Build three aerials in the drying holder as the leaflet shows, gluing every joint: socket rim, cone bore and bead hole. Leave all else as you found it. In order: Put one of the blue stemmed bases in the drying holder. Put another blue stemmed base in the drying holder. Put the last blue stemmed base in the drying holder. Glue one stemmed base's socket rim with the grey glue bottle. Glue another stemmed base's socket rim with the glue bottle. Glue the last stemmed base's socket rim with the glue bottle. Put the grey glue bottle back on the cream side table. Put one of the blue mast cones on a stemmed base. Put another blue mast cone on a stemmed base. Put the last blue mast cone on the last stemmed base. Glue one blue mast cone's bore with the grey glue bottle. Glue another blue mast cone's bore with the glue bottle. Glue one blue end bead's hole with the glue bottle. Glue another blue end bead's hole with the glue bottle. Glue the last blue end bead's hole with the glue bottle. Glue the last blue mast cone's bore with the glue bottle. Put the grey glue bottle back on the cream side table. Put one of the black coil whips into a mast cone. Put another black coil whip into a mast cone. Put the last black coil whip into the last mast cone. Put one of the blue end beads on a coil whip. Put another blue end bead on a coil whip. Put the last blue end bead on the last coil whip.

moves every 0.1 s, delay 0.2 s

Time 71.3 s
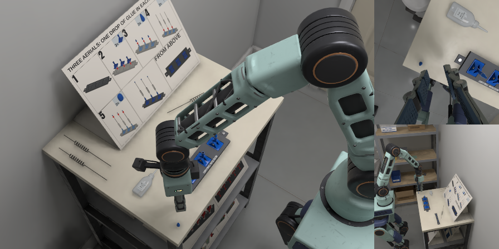C557 R490752353502600501482500598033e547619358

R497513495
R500508500500500501500
hold
hold
hold
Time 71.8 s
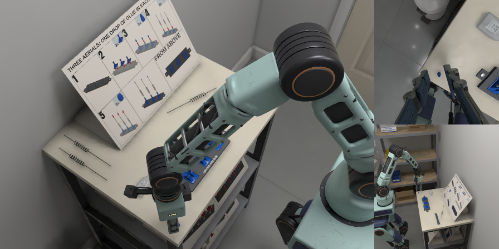C557 R487758347501600500477500597033e543622357

hold
R506510502500500500487
R511518503
R508517502
R503511501
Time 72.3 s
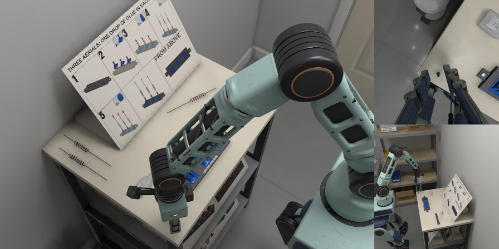C557 R489762348501600500477500597021e542623357

R501506500
hold
hold
R500499500500500500480
hold
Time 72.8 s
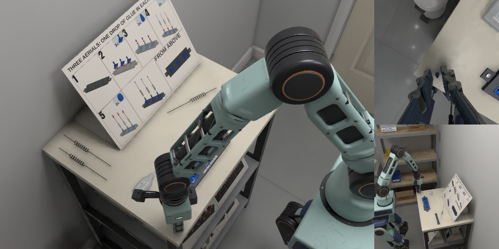C557 R490766348500600500477500597020e540624357

hold
hold
hold
hold
hold
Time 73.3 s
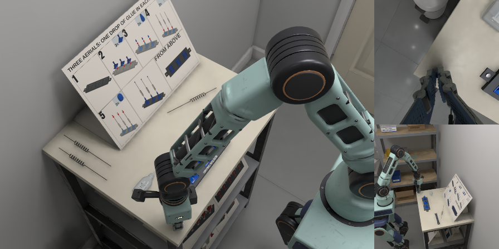C557 R490765348500600500477500597006e540624357

hold
R500490501
R502481505500502500500
R507479519500509500500
R512481534501516499500
R515480542501519499500
R517479544501520500500
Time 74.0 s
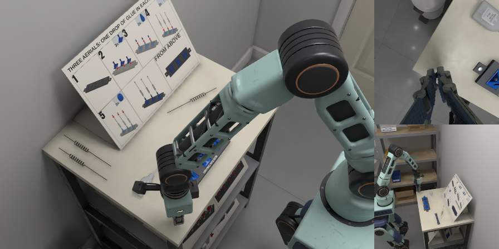C557 R492758354500600500486500599006e548619359

R516479545500521500500
R516481546500521499500
R516484547500521499500
R517490547500521500500
R516501545500521500500
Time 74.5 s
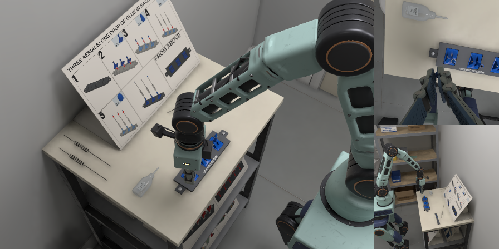C557 R501747378501600500525500597006e560613364

R514511539500518500500
R508515523501510500500
R503514507
R500510500501500500500
R500507499
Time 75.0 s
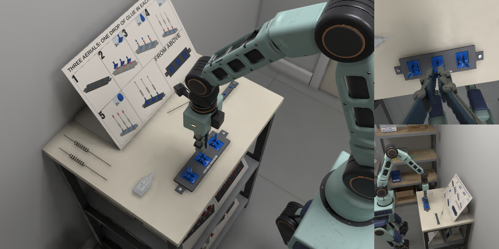C557 R507750398500600499552501585006e559615370

R500503500
hold
hold
R499500500500500501500
hold
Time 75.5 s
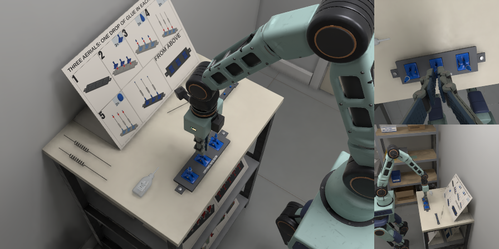C557 R507752397500600499552501585006e558616371

R500500500499500501500
hold
R500500500500500501500
hold
R500501500
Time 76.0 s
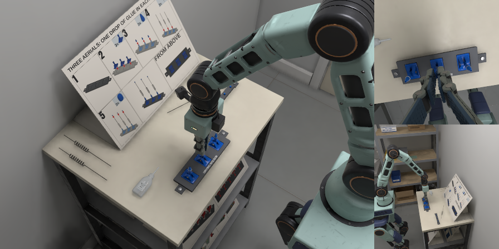C557 R507753397499600499552502585006e558616371

R500503500
R500504500
R500503500
R501503500
hold
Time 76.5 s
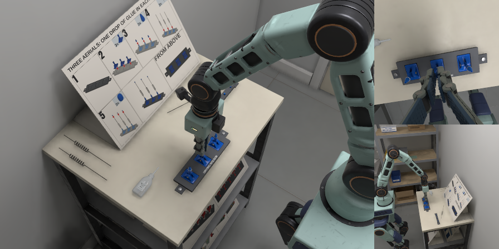C557 R507753397498600499552502585006e558616371

R500500500
hold
hold
hold
hold
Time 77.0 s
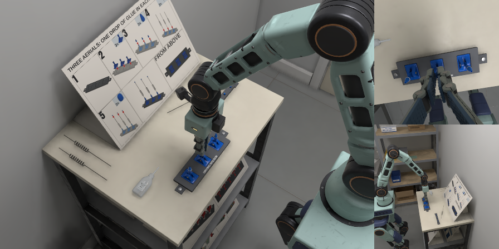C557 R507753397498600499552502585006e558616371

hold
R500499500
R500497500
hold
hold
R500500500
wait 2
R500500500500500499500
R500500500499500498500
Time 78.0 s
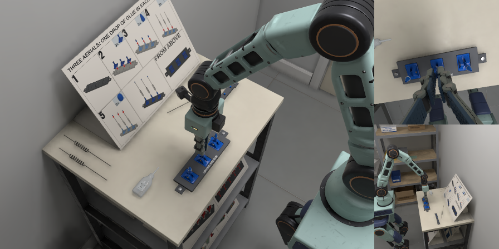C557 R507752397498600499552502585006e558616371

R500500500499500498500
hold
hold
hold
R500502500
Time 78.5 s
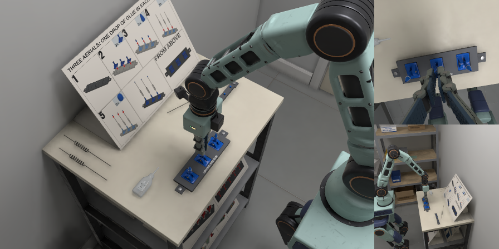C557 R507752397500600498552502585006e557616371

R500504500
R500504500
R500503500
R500502500
hold
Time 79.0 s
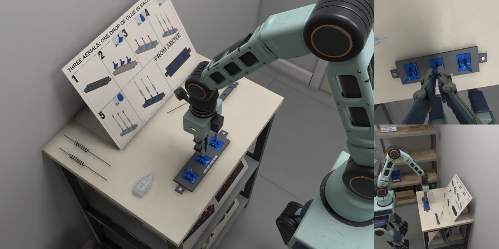C557 R507754397500600498552502585006e557617372

hold
R500501500500500500518
hold
hold
hold
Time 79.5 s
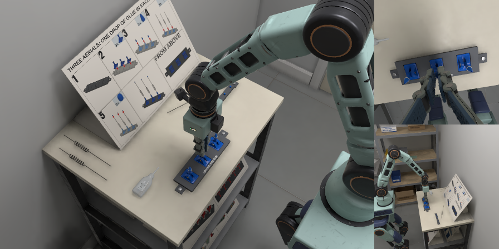C557 R507754397500600498552501585017e556617372

R500500500
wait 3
R498490499500498499532
R494480497500495498500
R485479491500486494500
R477484486500477490500
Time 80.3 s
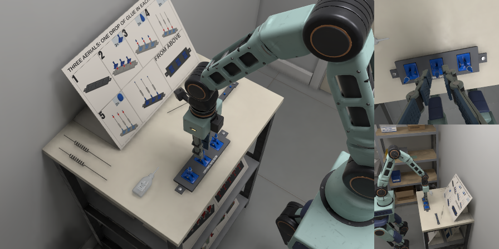C557 R506751397501600498550501587027e558616370

R471490484501472487500
R470495483502470486500
R470500482502471486500
R470504482503471486500
R471507483504471486500
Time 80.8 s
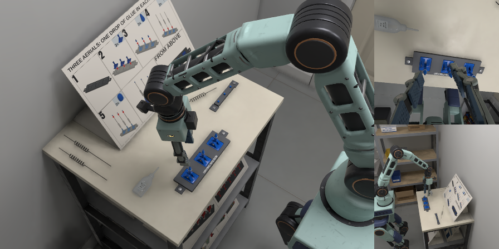C557 R493744389522597505505493600056e543624368

R470508483504471485500
R469509483505472484500
R469510483506472484500
R470509483507472484500
R471507484508474485500
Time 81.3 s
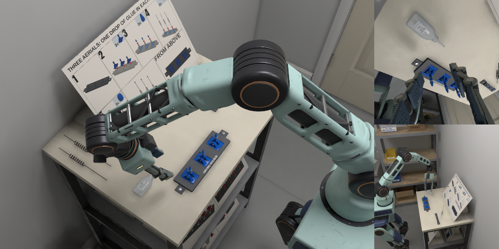C557 R477748379540587530451493587056e521644358

R475509486507478487500
R481512489506483490500
R489514495504490495500
R496513499
R500508501
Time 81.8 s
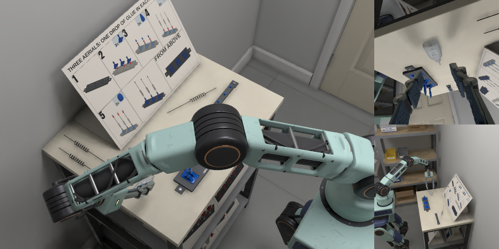C557 R463754371543571556420501560056e510664345

hold
hold
hold
hold
R500506500500500500497
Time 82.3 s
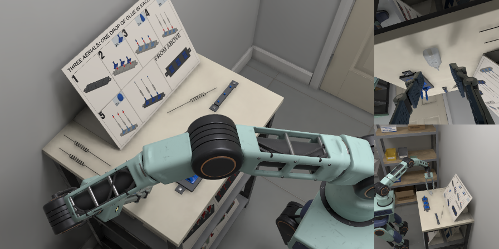C557 R463756372542570558419500558056e510665345

R501513499500500500494
R501518499
R501519500
R500514500
R500508500
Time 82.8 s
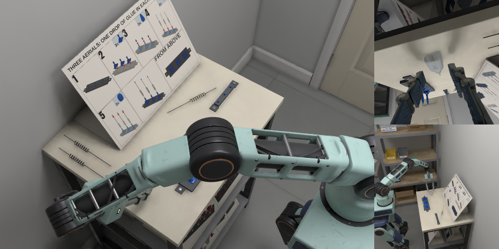C557 R464762371542570558419501558050e508669345

R500503500
hold
R500500500499500500478
hold
hold
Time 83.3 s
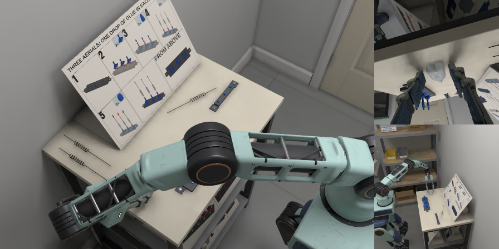C557 R463765371542570558419500558050e508670345

hold
hold
hold
R500489500500500500496
R503478502498500501500
R513474511490500506500
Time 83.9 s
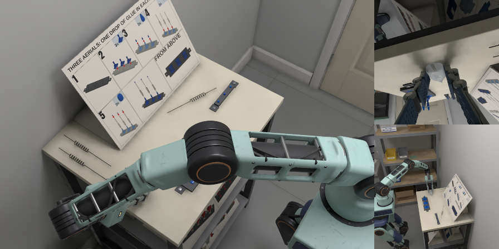C557 R464765371542571557419501558032e508669345

R525474520483499511500
R535473525477500515500
R539472526474500517500
R540471528473500517500
R541471529472499517500e577451533
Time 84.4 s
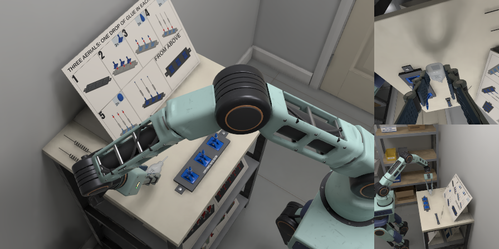C557 R475751380526590535418501557032e532632364

R539473528473499516500e568464518
R536475526475499516500e556477512
R535477526475499515500
R535479527475499515500
R536481529474499517500
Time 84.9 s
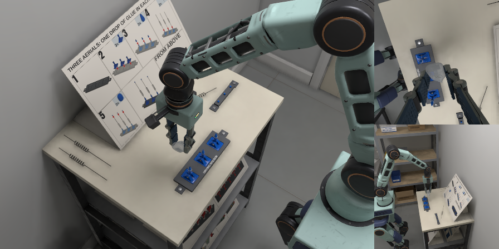C557 R497736396494599489416501554032e567614376

R538485529472499518500
R536491528474499517500
R527499522480499514500
R517506513487499509500
R508508506494499504500
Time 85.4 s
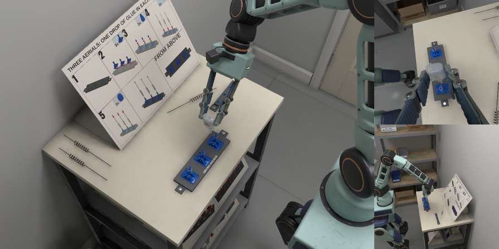C557 R517728411467578446415500553032e581619396

R502507502
hold
hold
hold
R500501500
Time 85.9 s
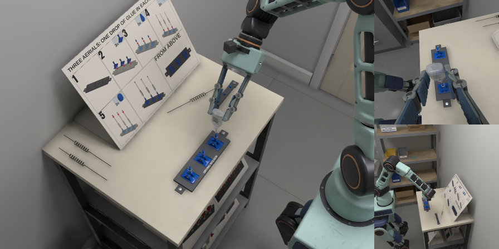C557 R520731413463571440414499552032e582622402

R500503501
hold
hold
hold
R500500500500500500492
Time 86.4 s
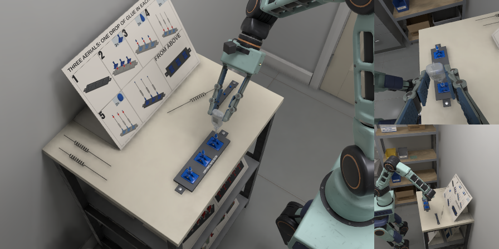C557 R520732414463571440414500552032e582623402

hold
hold
hold
R500500500500500500506
hold
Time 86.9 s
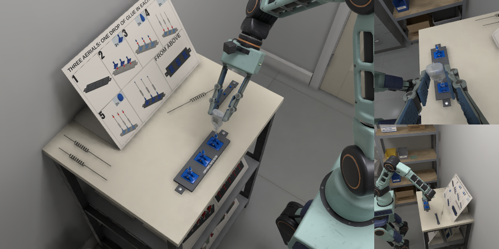C557 R520732414463571440414500552031e582623402

hold
hold
hold
hold
R497496495
R493492490
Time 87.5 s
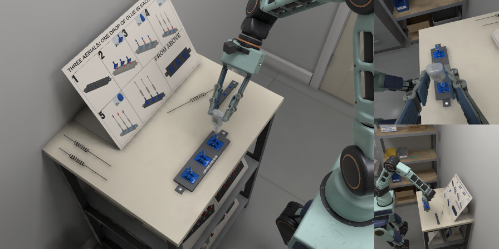C557 R520732414463571440414500552031e582623402

R486494481
R481499474
R481502475
R486503480
R493504489
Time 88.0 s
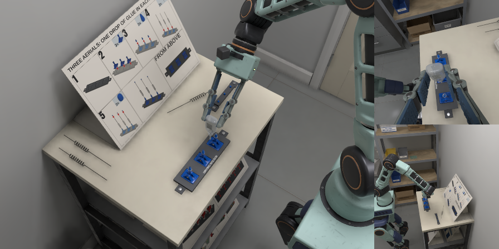C557 R513730404463571440414500552031e580620397

R498504497
hold
hold
R500500500
hold
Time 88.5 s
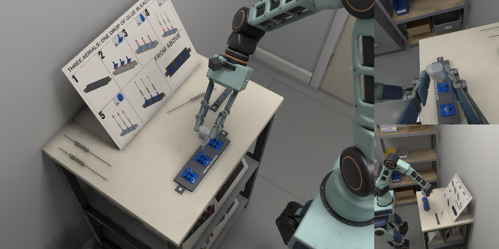C557 R510732400463571440414500552031e579620397

hold
R500500500500500500492
hold
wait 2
R500500500500500500506
hold
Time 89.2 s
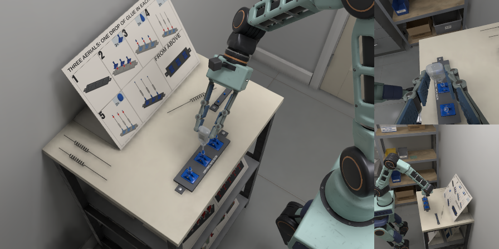C557 R510732400463571440414500552031e579620397

hold
hold
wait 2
R497496496
R493493490
R486494480
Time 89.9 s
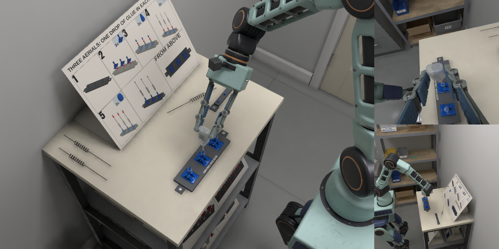C557 R510731400463571440415500552031e579620397

R481498474
R482502475
R486503480
R492503489
R497504496
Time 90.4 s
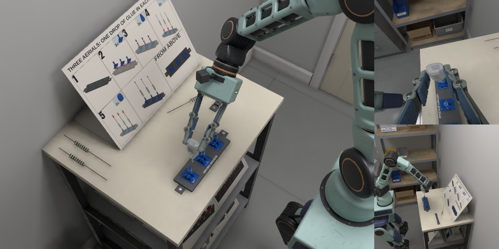C557 R501731388463571440414500552031e576618393

R500503501
hold
hold
R500500500
hold
hold
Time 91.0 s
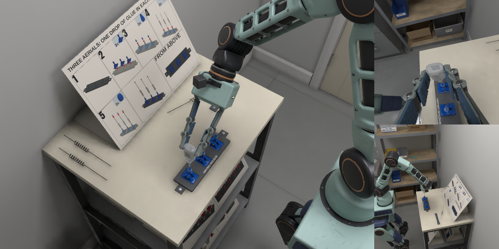C557 R501732387463571440414499552031e575619393

R500500500500500500492
hold
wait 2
R500500500500500500506
hold
hold
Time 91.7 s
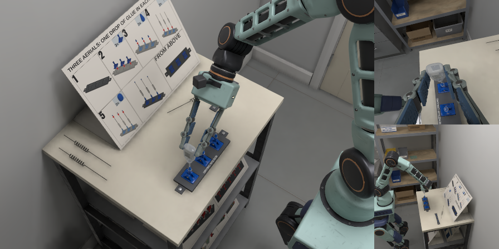C557 R501732387463571440414499552031e575619393

hold
hold
hold
R502492505500502500500
R505485513500505500500
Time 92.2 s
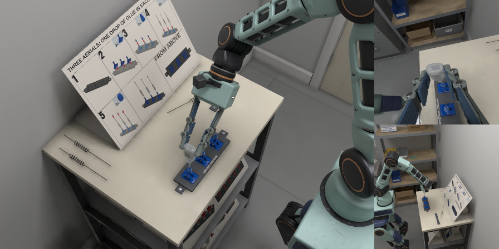C557 R501732387463571440415499552031e575619393

R511486528500510500500
R517492540500514500500
R520499548500516500500
R521506551500518499500
R520512552500519499500
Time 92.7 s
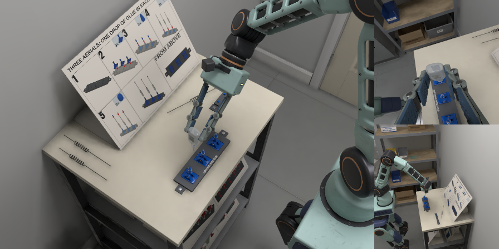C557 R507727401453571447425499566031e582616391

R520515551501519500500
R520517549501518500500
R521518550501518500500
R521517550500519500500
R520515549500519500500
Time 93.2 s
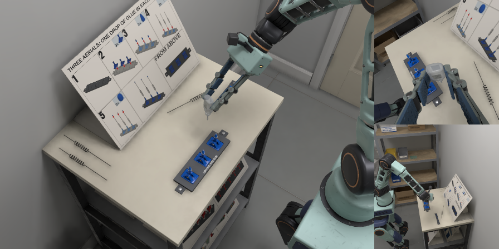C557 R518734429438571466452500588031e588621400

R515514537501514500500e505509513
R509513523501509500500e502507510
R504511511e501505507
R501507503e500503504
R500504500
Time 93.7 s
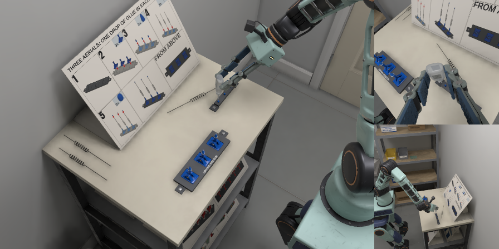C557 R526742449431571483476500597031e591626408

hold
hold
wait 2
R500501500
R500502500
R500502500
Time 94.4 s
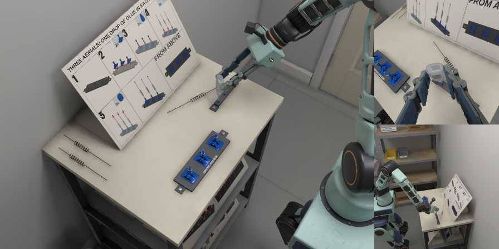C557 R526744449432571483476499597031e591626408

hold
hold
R500500500500500500492
hold
hold
hold
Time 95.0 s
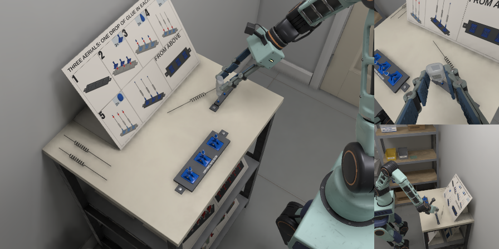C557 R526744449432571483476499597031e591626409

R500500500500500500506
hold
hold
hold
R509496512
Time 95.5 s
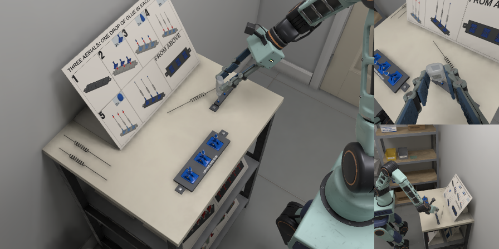C557 R526744449432571483476499597031e591626409

R516493522
R514498519
R506506509
R502505503500501500500
hold
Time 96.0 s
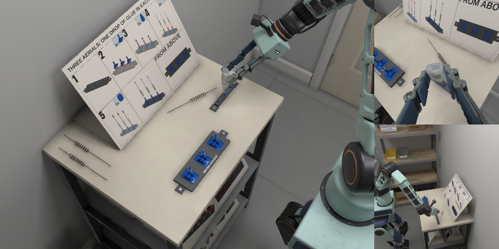C557 R531743456432571483475500597031e593629411

R500500500
hold
hold
hold
R500500500500500500492
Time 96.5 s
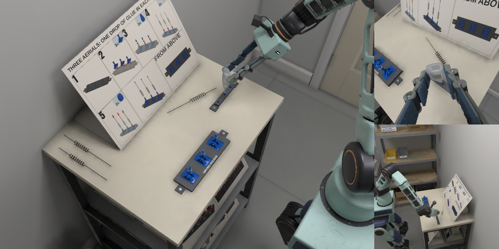C557 R531744457431571484476500597031e593629412

hold
hold
hold
R500500500500500500506
hold
hold
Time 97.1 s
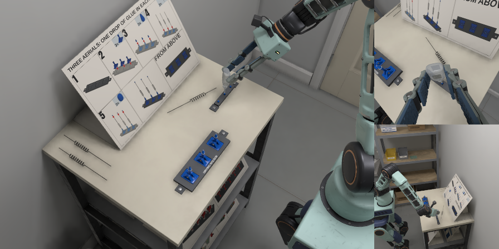C557 R531744457431571484476500597031e593629412

hold
R509496512
R517494522
R514499519
R506505509
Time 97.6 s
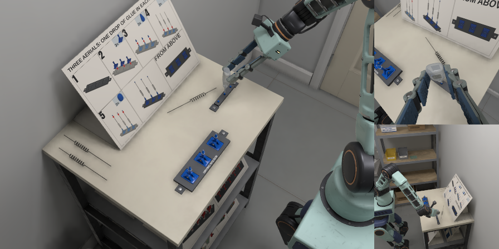C557 R534743460432571484476499597031e594630413

hold
R501501501
hold
hold
hold
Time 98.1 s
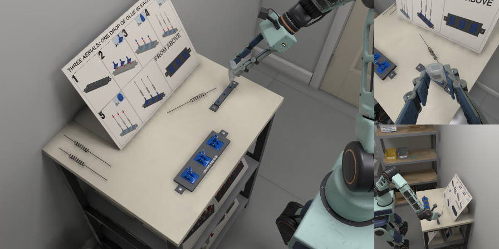C557 R537744464431571483476500597031e595632415

hold
R499500500
hold
R500500500500500500492
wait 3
R500500500500500500506
